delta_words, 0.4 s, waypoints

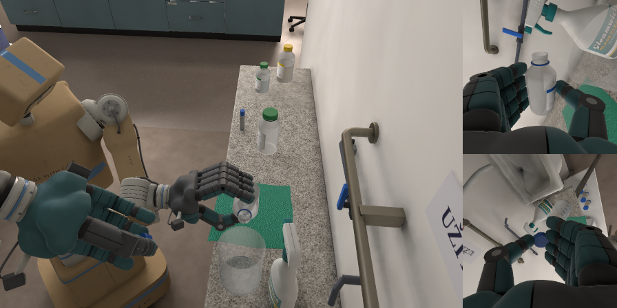R -160 507 310, 71 70 8, -58 51 63, 22, tips 0 -25 179, 43 23 183, 14 23 183, -14 23 183, -43 23 183. L 26 671 524, 100 4 -3, -5 95 -30, 54, tips 0 44 180, 43 -36 183, 14 -36 183, -14 -36 183, -43 -36 183. Camera 1735, 0 70 72, 100 0 0

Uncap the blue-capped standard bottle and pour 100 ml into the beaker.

R right 0 close 15t500518494i500492498m500490496r500490496l500492498 L up 21 away 2 tipnear 9 tipleft 1 close 15t500473493i500512497m500512497r500512497l500512497
